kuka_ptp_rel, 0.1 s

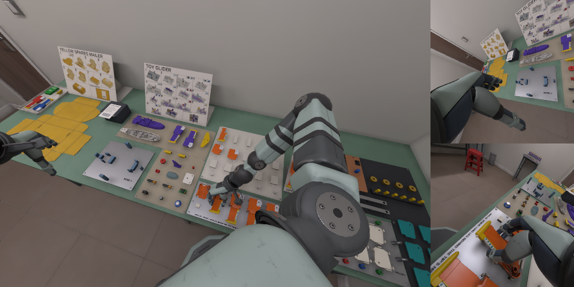R joints 94 53 25 126 -3 12 -84, 275 -145 45, -34 20 -92, 71 70 -11, 32, tips 13 14 105, 20 59 106, 5 58 105, -8 36 47. L joints 158 28 28 113 38 -9 -16, 520 213 389, 0 0 -100, -100 0 0, 81, tips 13 10 103, 18 -89 104, 3 -89 105, -11 -90 102. Torso joints 828. Base. Head -31 54. Camera 116 -38 749, 50 -30 -81, -52 -85 0

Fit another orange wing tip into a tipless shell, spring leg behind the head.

R: PTP_REL {A1 -2.67, A2 1.80, A3 -0.04, A4 0.19, A5 -4.34, A6 0.94, A7 -4.26}
R: GRIP(17.6)
L: PTP_REL {A1 0.05, A2 -0.01, A3 0.02, A4 0.06, A5 0.02, A6 0.01, A7 0.04}
